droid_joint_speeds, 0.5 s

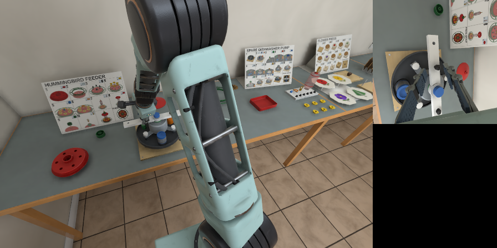R joints -20 25 -9 113 24 12 66, 602 135 203, 50 14 -85, 83 21 52, 45. Torso joints 438. Base. Camera -3 110 727, 67 -22 -71, -31 -95 0

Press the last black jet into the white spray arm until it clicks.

[1.13, 0.11, 1.27, 0.53, -0.27, -1.19, -0.06, 0.67, 0.000, 0.000, 0.000, 0.000]
